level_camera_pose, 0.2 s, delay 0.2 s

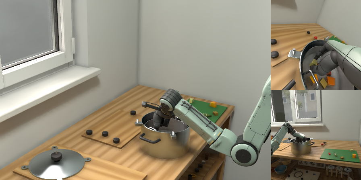R 108 812 1522, -20 98 6, 16 -2 99, 14, tips 20 33 149, 21 78 150, 8 54 76, -13 52 68. Base. Camera 1662, 1 37 93, 100 -2 0
R527703631480598506516498599014t500500500i500500500m500500500r500500500 B500500500

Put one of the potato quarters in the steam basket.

R527697631480598505515498599024t500492500i499509500m500499506r500498505
